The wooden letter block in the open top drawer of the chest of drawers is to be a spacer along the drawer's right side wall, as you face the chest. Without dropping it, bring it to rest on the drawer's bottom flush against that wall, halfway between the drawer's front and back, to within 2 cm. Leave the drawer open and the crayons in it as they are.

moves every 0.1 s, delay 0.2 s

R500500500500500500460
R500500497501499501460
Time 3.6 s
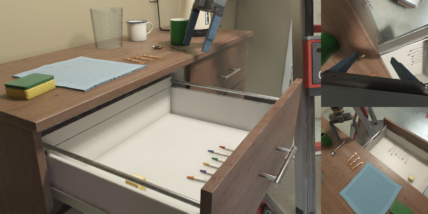C522 R532554519470594486539499408128e649448513

R499499492503496501460
R498498484505493502500
R497498477507490503460
R496498472509488504480
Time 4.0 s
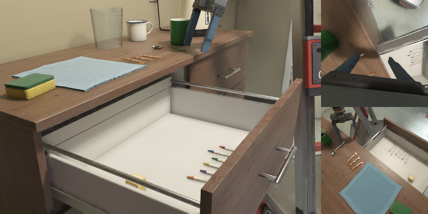C522 R531554516469594488544504410088e650447511

R495498469511486505500
R494498467511486505500
R494499467511485505500
R493500467511485505500
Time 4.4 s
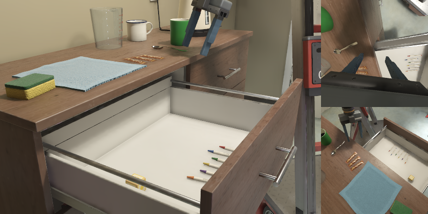C522 R529553501464593497562522424068e652446506

R493501467510486505500
R493502467510486505500
R492502467511485505500
R491503466511485506500
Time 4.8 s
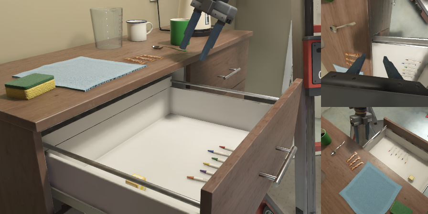C522 R526554489458591503572536441068e652447501

R491504467510486505500
R491504467510486505500
R491505467511485505500
R490506467511485504500
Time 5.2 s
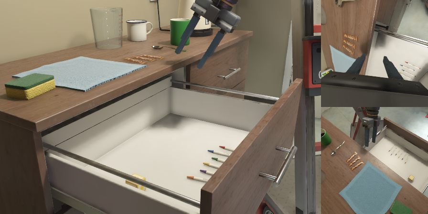C522 R522556473449586508580551468068e649448496

R490507468510485502500
R491509468510485500500
R491510468510484499500
R490511469510484498500
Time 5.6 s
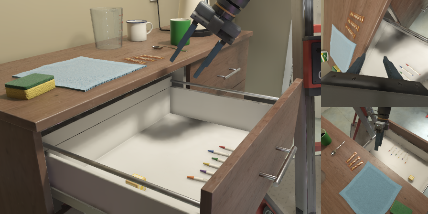C522 R518558460445583510583556492068e644451489

R489511469510484498500
R489512469511485499500
R489512470510485499500
R489513470510485498500
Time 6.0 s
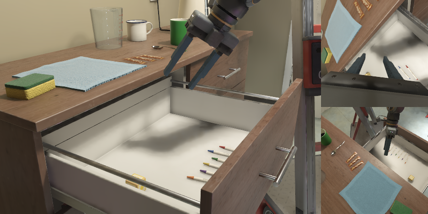C522 R513563447445583510583552520068e636456482

R488514471510484498500
R488515471510484499500
R488515472510485499500
R488517472511485498500
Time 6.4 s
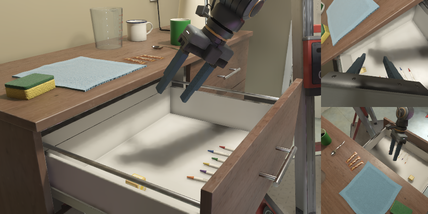C522 R508570433445583510575544549068e629463474

R487517473511485498500
R487517474510484499500
R487518474510484499500
R487518473510484498500
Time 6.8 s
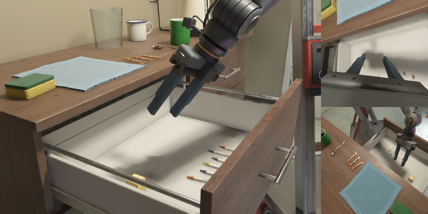C522 R502577421445583511562532572068e622472466

R486518474510485498500
R486518474510485499500
R487519474511485499500
R487518475510485499500
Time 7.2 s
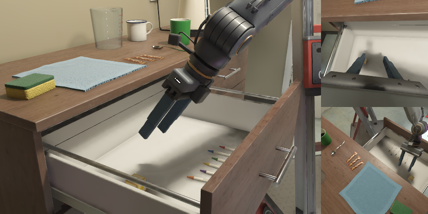C522 R496586410445583512545518588068e616484458

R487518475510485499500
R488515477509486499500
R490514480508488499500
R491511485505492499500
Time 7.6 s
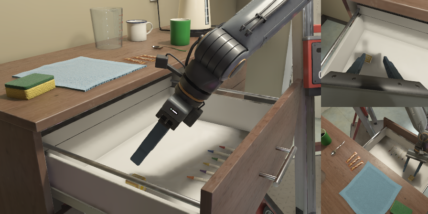C522 R491593400444582512525503597068e611497451

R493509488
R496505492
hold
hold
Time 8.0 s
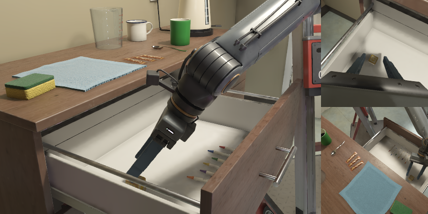C522 R489596396444582512521500598068e608506448

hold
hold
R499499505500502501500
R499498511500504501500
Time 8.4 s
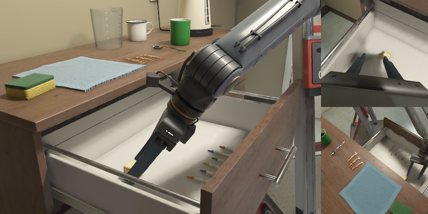C522 R489596395444582512521500598068e608505448

R499497518501507501500
R499497522501509502500
R500497523500510502500
R500497521500509502500
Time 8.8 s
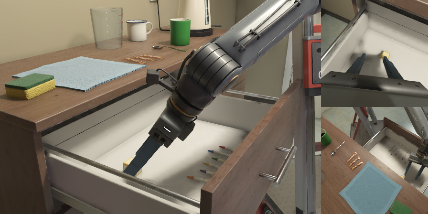C522 R488595402444581518530500596068e608504449

R500498516501507501500
R500499511501504500500
R500499505500502500500
hold
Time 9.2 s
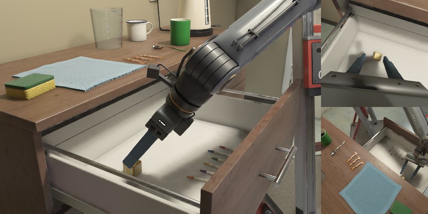C522 R488595410445580524539500592068e608502450

hold
R500500500
R500501500
R501505503
R501510506500499500500
R499516507
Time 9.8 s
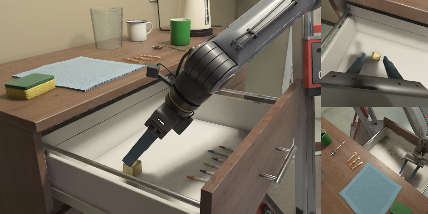C522 R488595410445580524540500592068e608502451

R496520507500498500500
R494520506
R494516504
R495512502
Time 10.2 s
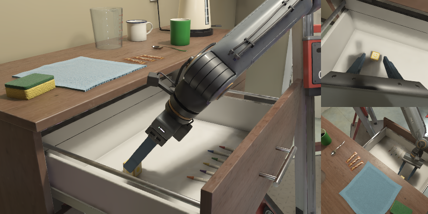C522 R487602413444580523538500593068e606504452

R496508502
R498504501
hold
hold
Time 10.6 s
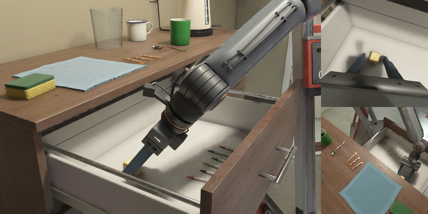C522 R485607414444580523538500593068e604507452

hold
R500499500500500500460
R500500500500500500460
R500500500500500500460
hold
R500499500500500500476
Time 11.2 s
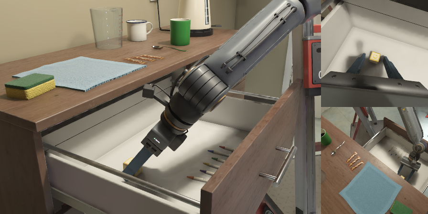C522 R485607414444580523538500593036e605507452

hold
hold
hold
hold
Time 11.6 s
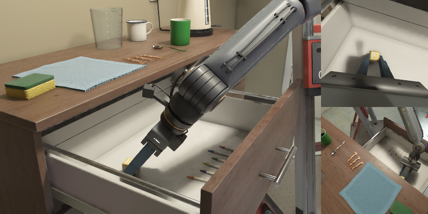C522 R485607414444580523538500593033e605507452

hold
R503494504500501500500
R507487508500502500500
R511483512500508500500
R514484515501514500500
R517486518501517500500
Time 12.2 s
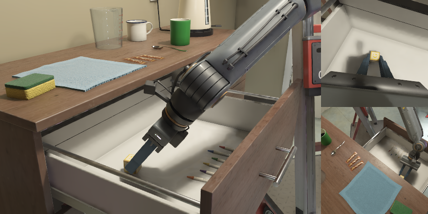C522 R488602417445580525543500591033e606503453

R519486521500519500500
R520489523500520500500
R522492524501520500500
R523495524501520500500
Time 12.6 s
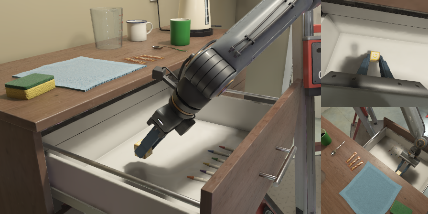C522 R496597425454580539565500576033e608499453

R523496523500520500500
R523499523500519500500
R524499523500519500500
R524500523500519500500
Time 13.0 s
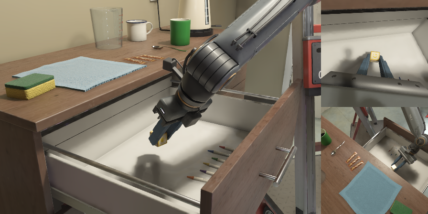C522 R504595434465580549582501557033e609497454

R524499523500520500500
R523499522500519499500
R523499522500519499500
R524500522501519500500
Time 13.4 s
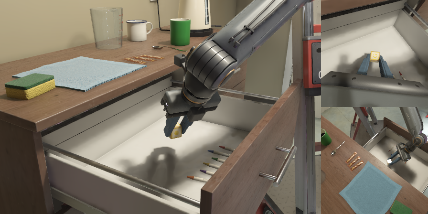C522 R514595443480580557595501532033e609495456

R524500522501520500500
R523500521500519500500
R524501521500519500500
R523503521500519500500
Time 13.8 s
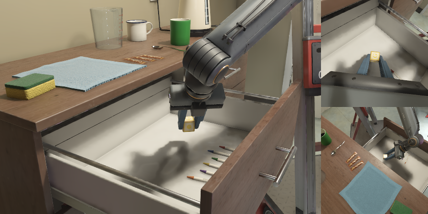C522 R526595454499580561600501500033e608493460

R522504521500520499500
R522506522500520499500
R522508521500519500500
R521509520500519500500
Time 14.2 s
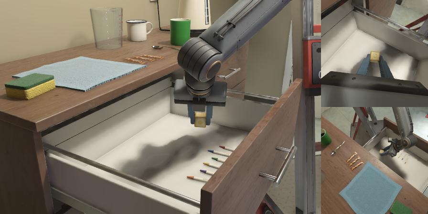C522 R534597462515580559597500475033e606491465

R519510519500518500500
R516511519500513500500
R514512518500508500500
R511511516
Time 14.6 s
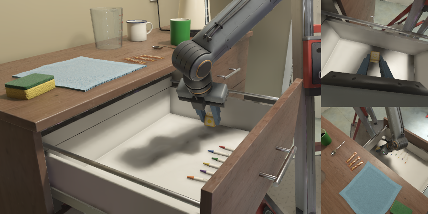C522 R543601470530580553587501450033e604490470

R508508512500501500500
R504504506
hold
hold
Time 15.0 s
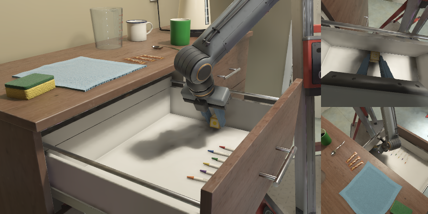C522 R547605476532580551584501446033e604488473

hold
R500500501
R501501504
R501501506499500500500
R501500506
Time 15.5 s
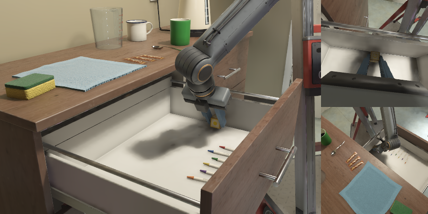C522 R548606478532580551584501446033e604488473

R501500505
R502500504500499500500
R503500504
R503499504
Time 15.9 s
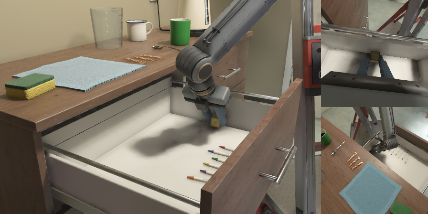C522 R548606479532580551584500446033e605487475

R500500500
hold
hold
hold
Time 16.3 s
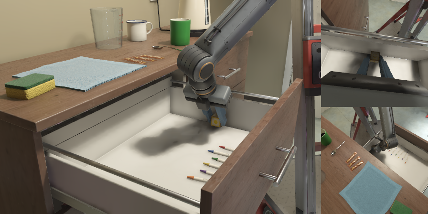C522 R548606480532580551585500447033e605487475

hold
hold
R500503500
R501506501
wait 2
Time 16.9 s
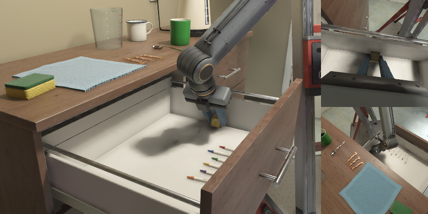C522 R548607480532580551585500447033e604487475

hold
R501501500500500500535
hold
hold
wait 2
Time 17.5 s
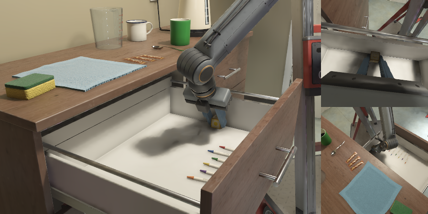C522 R548607480532580551585500447054e604487475

hold
R498496499
R497488496
R494478490497500501500
R491468485494500504500
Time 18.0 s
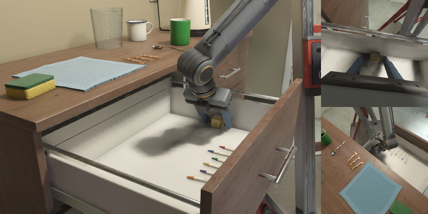C522 R548605479532580551585500447068e605487474

R489459483491500506500
R489455482490500506500
R489456484491500505500
R491462486492501504500
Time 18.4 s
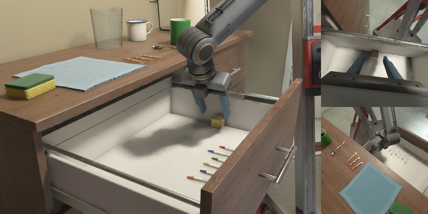C522 R543589472525588541585500447068e612477477

R493470489493501504500
R495480492496500503500
R497489495498500501500
R499495498499500500500
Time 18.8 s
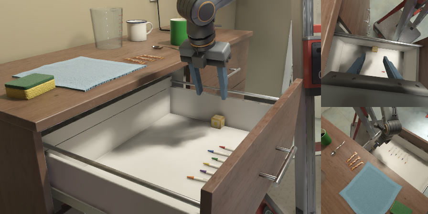C522 R540576467520592532584500446068e617471480

hold
hold
hold
hold
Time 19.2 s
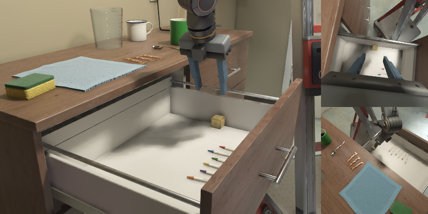C522 R540575467520593531584500446068e617471480

hold
hold
hold
hold
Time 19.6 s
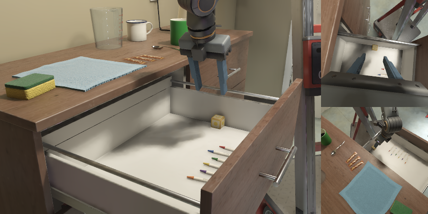C522 R540575467520593532584500446068e617471480

hold
hold
hold
hold
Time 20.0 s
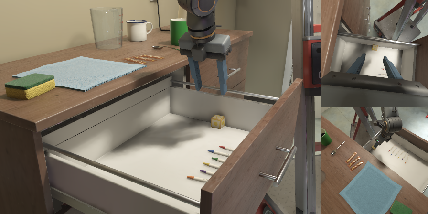C522 R540575467520593532584500446068e617471480

done
